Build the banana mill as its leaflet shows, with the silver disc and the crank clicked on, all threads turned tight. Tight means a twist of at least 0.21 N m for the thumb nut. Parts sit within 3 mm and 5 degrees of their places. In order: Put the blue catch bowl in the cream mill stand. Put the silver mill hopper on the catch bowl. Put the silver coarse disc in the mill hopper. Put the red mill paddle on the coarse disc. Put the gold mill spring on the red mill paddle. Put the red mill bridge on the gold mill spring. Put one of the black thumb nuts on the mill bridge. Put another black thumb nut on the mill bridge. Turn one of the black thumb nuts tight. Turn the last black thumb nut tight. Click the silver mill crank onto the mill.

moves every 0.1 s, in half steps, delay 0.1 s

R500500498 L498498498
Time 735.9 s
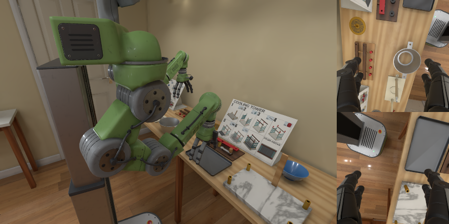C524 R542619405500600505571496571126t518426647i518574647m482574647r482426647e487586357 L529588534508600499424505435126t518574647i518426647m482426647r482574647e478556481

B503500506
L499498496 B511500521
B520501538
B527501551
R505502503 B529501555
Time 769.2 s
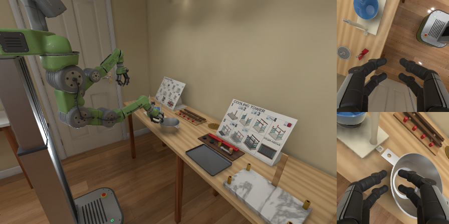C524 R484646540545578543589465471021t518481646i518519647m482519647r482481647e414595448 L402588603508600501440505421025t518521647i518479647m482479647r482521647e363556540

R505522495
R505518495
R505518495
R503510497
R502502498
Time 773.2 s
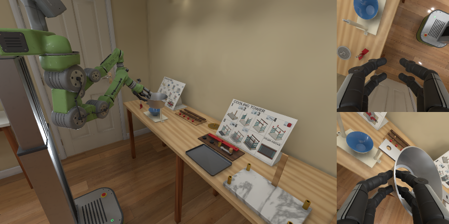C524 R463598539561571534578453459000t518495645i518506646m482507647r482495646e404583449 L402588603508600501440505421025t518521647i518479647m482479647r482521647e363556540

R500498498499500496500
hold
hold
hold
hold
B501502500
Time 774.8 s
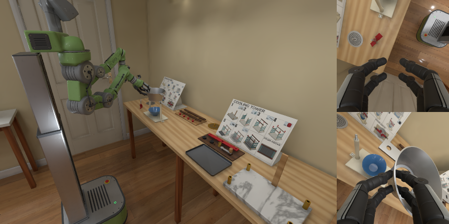C524 R457599579562571534578452459000t518495645i518506646m482507647r482495646e399583488 L397588642508600501440505421025t518521647i518479647m482479647r482521647e358556579

B520543500
Rt500528481i500456463m500455461 B517536500
B513528500
B508518500
hold
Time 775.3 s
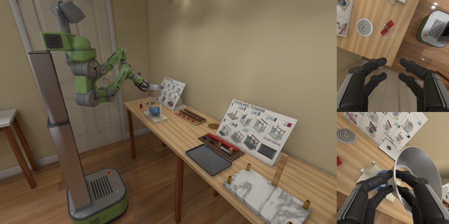C524 R454599603562571533577452459000t519495645i518506646m482507646r482495646e395583512 L394588667508600500440505420025t518521647i518479647m482479647r482521647e354556603

hold
hold
R499496494
hold
hold
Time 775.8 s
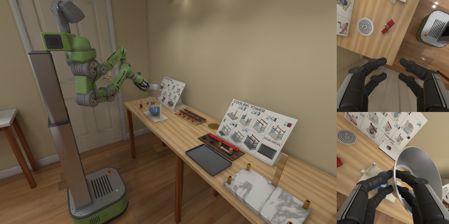C524 R454598603562571534577452459000t519495645i518506646m482507646r482495646e395583514 L393587666507600501439505421025t518521647i518479647m482479647r482521647e354556604

hold
hold
hold
hold
R499518496
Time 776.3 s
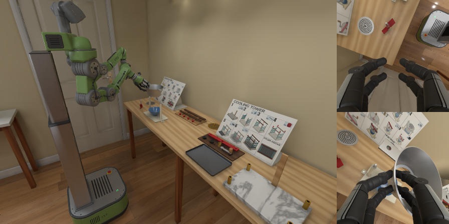C524 R453598604562571534578452459000t519495645i518506646m482507646r482495646e395583514 L393588668508600501440505421025t518521647i518479647m482479647r482521647e354556605

R498542500
R498564500
R500572498
R499566496
R499546496
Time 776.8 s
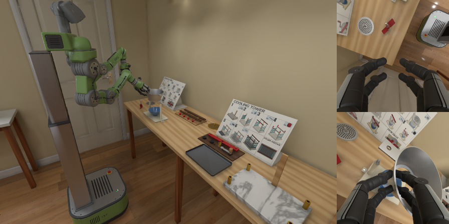C524 R454611605562571533577452459000t519495645i518506646m482507646r482495646e394588512 L393588668508600501440505421025t518521647i518479647m482479647r482521647e354556605

R497528497
R497514497
hold
R499498496t500527482
hold
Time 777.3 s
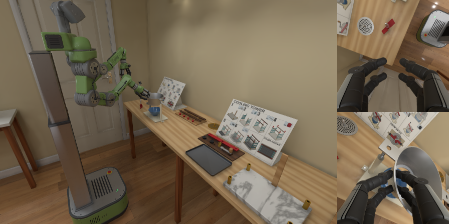C524 R454619605562571534577452459000t519495645i518506646m482507646r482495646e394591511 L393588667508600501440505421025t518521647i518479647m482479647r482521647e354556605

hold
hold
R497500497497500497500
R498506498
R498508498497500495500
R498506498
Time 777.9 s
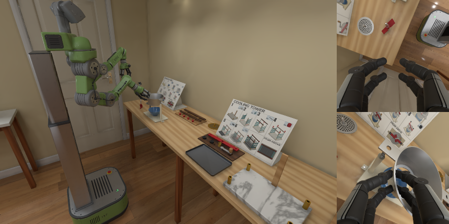C524 R454621605563571533577451459000t519495645i518506646m482507646r482495646e394592511 L393588667508600501440505421025t518521647i518479647m482479647r482521647e354556605

R498506500499500496500
R500506498499500496500
R500506498499500496500
R499508496
R499508496
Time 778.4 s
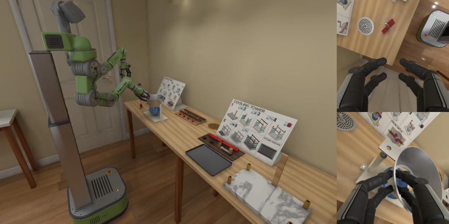C524 R454623605564570532576449460000t519495645i518506646m482507646r482495646e393592511 L393588667508600501440505421025t518521647i518479647m482479647r482521647e354556605

R499508496
R499506496
R499506496
R499508496
R497508497
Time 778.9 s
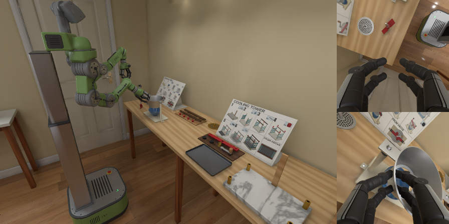C524 R454626605564570532576448460000t519495645i518506646m482507646r482495646e393593511 L393588667508600501440505421025t518521647i518479647m482479647r482521647e354556605

R497506497
R500506498
R500508498
R499506496
R497502497
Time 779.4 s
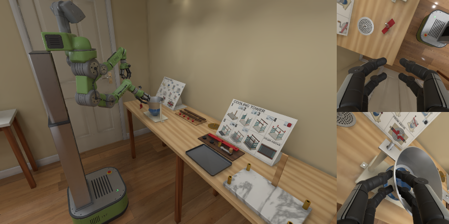C524 R454629605564570532576449460000t519495645i518506646m482507646r482495646e393594511 L393588667508600501440505421025t518521647i518479647m482479647r482521647e354556605

hold
R499498496
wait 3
Rt500514493i500474485m500473484r500526485 L506504499504518501500
Rt500499500i500499500m500499500r500501500 L517512503508538500500
R499496496i500501500m500501500r500499500 L526520505513556501500
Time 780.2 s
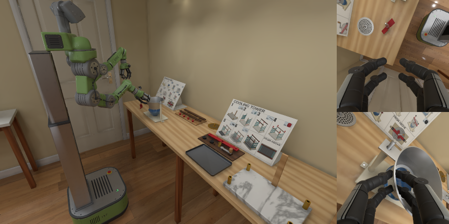C524 R454630605564570532576448460000t519495645i518507646m482507647r482495646e393594511 L394588668507600501436506424025t518521647i518479647m482479647r482521647e354556605

Rt500499500i500501500m500501500r500499500 L532526506515568503500
R500496498t500499499i500501499m500501499r500499499 L534528507515574503500
R498492498t500498499i500502499m500502499r500498499 L534528507517576503500
R492476500t500490500i500509499m500509499r500489499e500498500 L534528507517576503500e509518494
R486458501t500488501i500511500m500510500r500487500e498488511 L534528507517578505500
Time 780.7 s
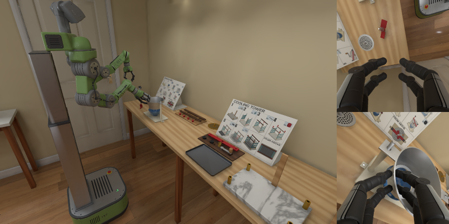C524 R454629605565569532575448460002t519492645i518510647m482510647r482491646e393594511 L402595671508599509403510477025t518521647i518479647m482479647r482521647e358563605

R482438504t500492501i500508500m500508500r500490500 L532526507517576505500
R484424501500502502500t500497501r500496501 L534528507518576506500
R492416481502504502500m500501500 L534530507518576508500
R500412461505506503500 L535528509521576510500
R506418440507510505500 L534526507521574510500
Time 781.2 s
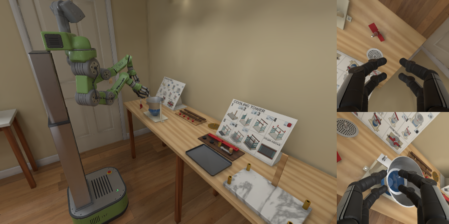C524 R450612605565569532575449459022t519481646i518519646m482519647r482480647e392589512 L412604674512598517413502549025t518521647i518479647m482479647r482521647e361566604

R509424427509512506500 L534526505521574512500
R514430419509512506500 L534526507521574514500
R521434418509514506500e504494469 L534528507522574516500
R534440419510516508500e510504479 L535528509522574516500e511502496
R545448421512516508500e513506485 L533530509522574518500e505494497
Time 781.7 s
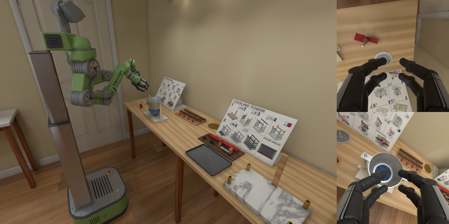C524 R453592586564570532573457447022t519481646i518519646m482519647r482481647e392586503 L422612677515595526466480592025t518521647i518479647m482479647r482521647e364570603

R557456422512516508500 L535528509525574519500
R568466424512518508500e523500491 L534528507525572519500e507504496
R576472427514518507500 L534528507523572522500
R579478430514518509500 L534528507523572524500
R580478432512518510500 L533528509525570523500
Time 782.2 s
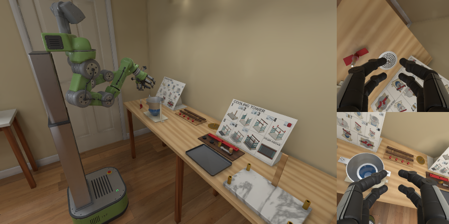C524 R469581566563571531567470433022t519481646i518519646m482519647r482481647e397587499 L431620680518592534537462585025t518521647i518479647m482479647r482521647e368569602

R578480434512518508500 L533530509526570525500
R578480434514516507500 L533528509526570527500
R578480432514516507500 L532528507526570527500
R578480432514518507500 L534528507527568529500
R578480434514518507500 L535528509527568531500
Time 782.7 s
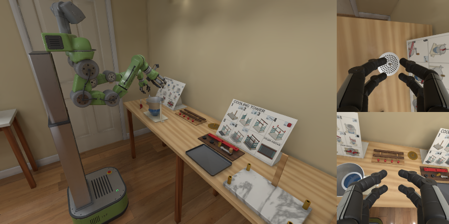C524 R491576549561573531558485420022t519481646i518519646m482519647r482481647e408584497 L441629684521588542587464532025t518521647i518479647m482479647r482521647e372571603

R575480437513516505500 L533528509527566531500
R569482440511514506500 L532532507527566531500
R553484452509512504500 L528540508526562527500
R536488466507508503500 L524548507521552524500
R515492483 L513550503513530514500
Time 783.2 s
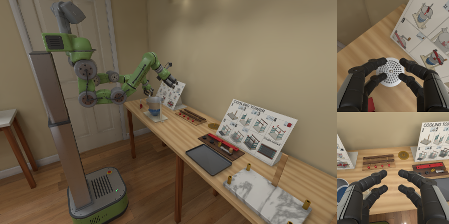C524 R511571533560574531547498412022t519481646i518519646m482519647r482481647e421579494 L451638687524583549594492467025t518521647i518479647m482479647r482521647e378572605

R501496496500502500500 L502544500505512503500
L496528499
R496498499
hold
hold
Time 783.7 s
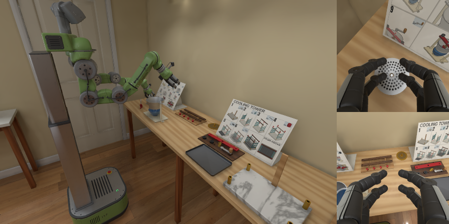C524 R513570531561574530545500411022t519481646i518519646m482519647r482481647e423578494 L453647687526582551589500454025t518521647i518479647m482479647r482521647e380574607

hold
hold
R498498500
L496498501
R498500500
hold
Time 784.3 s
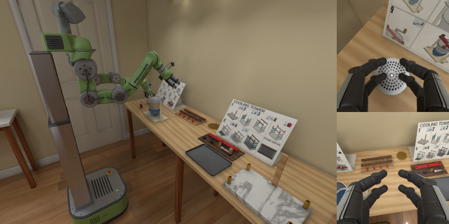C524 R513570531561574530545499411022t519481646i518519646m482519647r482481647e423578494 L453647688526582551589500454025t518521647i518479647m482479647r482521647e380574607

hold
R498498498
L498506498
L498522500502500500500
L498534502
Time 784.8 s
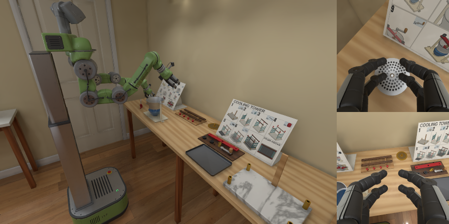C524 R513571532561574530545500411022t519481646i518519646m482519647r482481647e423578494 L453649688526582551589500454025t518521647i518479647m482479647r482521647e380575607

L498534500
L498528500
L496522499
L495512497
hold
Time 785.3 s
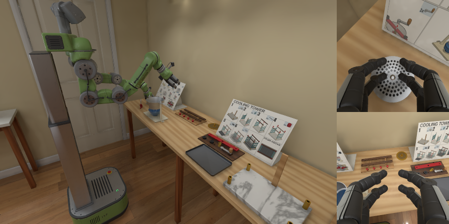C524 R513571532561574530545499411022t519481646i518519646m482519647r482481647e423578494 L453657688526582551589500454025t518521647i518479647m482479647r482521647e382577608

hold
L498498498
hold
hold
Lm500515496r500485496
Lm500518493r500482493
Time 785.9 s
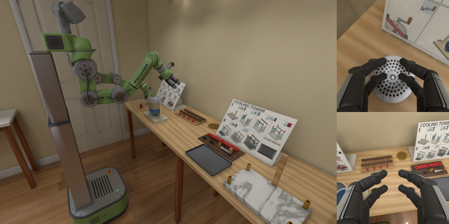C524 R513571532561574530545499411022t519481646i518519646m482519647r482481647e423578494 L453657688526582551589500454025t518521647i518479647m482480647r482520647e382577608

Lm500518493r500482493
Lm500517491r500483491
Lm500517491r500483491
hold
hold
